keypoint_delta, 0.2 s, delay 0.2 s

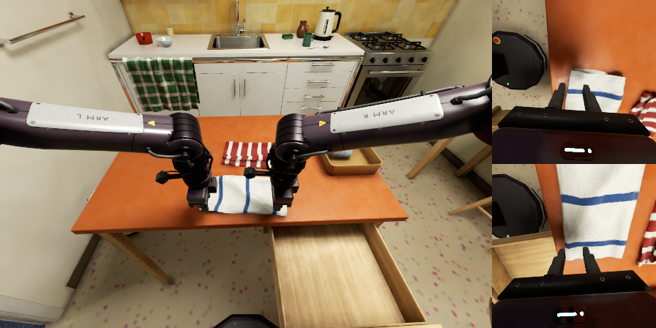R 95 513 332, 0 100 10, 0 -10 100, 34. L -126 513 332, 0 100 10, 0 -10 100, 34. Base. Head 0 46. Camera 1410, 0 72 69, 100 0 0

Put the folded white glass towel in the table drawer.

R500499543499496477499506477 L501500542500506478500496477
